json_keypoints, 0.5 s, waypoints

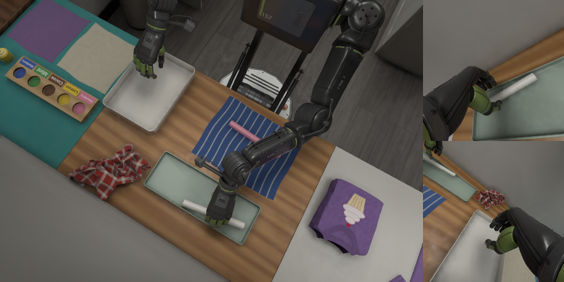R 426 -282 1000, 6 4 -100, 100 -1 6, 30, tips 15 24 125, 21 69 125, 4 70 125, -12 70 122, -28 72 109. L 715 109 880, 9 2 -100, -98 -16 -9, 40, tips 15 -19 124, 21 -74 125, 4 -74 125, -13 -75 122, -28 -77 110. Base. Camera 771 102 1820, -26 -12 -96, -50 87 3
{"right": {"points": [419.4, -286.6, 1119.6, 401.3, -282.0, 998.4, 451.1, -282.6, 1001.2], "thumb": [15.1, 24.4, 124.5], "index": [21.0, 69.0, 125.3], "middle": [4.1, 69.6, 125.3], "ring": [-12.4, 70.0, 121.8], "little": [-27.6, 71.8, 109.2]}, "left": {"points": [705.0, 106.5, 999.6, 686.1, 103.8, 877.4, 744.7, 113.6, 882.7], "thumb": [14.7, -19.1, 123.9], "index": [20.9, -73.6, 125.1], "middle": [3.7, -73.9, 125.0], "ring": [-12.7, -74.5, 121.6], "little": [-28.0, -76.8, 109.6]}, "base": [0.0, 0.0, 0.000]}

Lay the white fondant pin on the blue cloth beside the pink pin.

{"right": {"points": [419.3, -286.5, 1119.7, 401.3, -281.9, 998.5, 450.9, -282.5, 1001.3], "thumb": [15.2, 24.1, 124.6], "index": [21.0, 69.3, 125.5], "middle": [4.1, 69.8, 125.3], "ring": [-12.5, 70.7, 121.7], "little": [-27.5, 71.7, 109.2]}, "left": {"points": [714.6, 107.1, 994.2, 697.4, 103.9, 871.8, 756.2, 114.0, 877.9], "thumb": [14.8, -19.2, 123.9], "index": [20.9, -74.4, 125.1], "middle": [3.7, -73.8, 124.9], "ring": [-12.7, -74.9, 122.1], "little": [-27.9, -77.0, 109.6]}, "base": [0.0, 0.1, 0.000]}
